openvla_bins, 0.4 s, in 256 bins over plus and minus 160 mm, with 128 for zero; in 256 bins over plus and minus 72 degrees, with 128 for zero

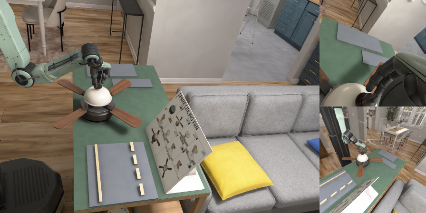R -323 -126 1413, -16 79 60, 28 -54 79, 34, tips 19 30 148, 31 82 150, 8 82 150, -13 48 79. Base. Camera 1014, 16 -78 -60

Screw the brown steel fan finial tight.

128 128 128 128 128 128 74 128 128 128 128 128 128 128 128 128 128 128 128 128 128 128
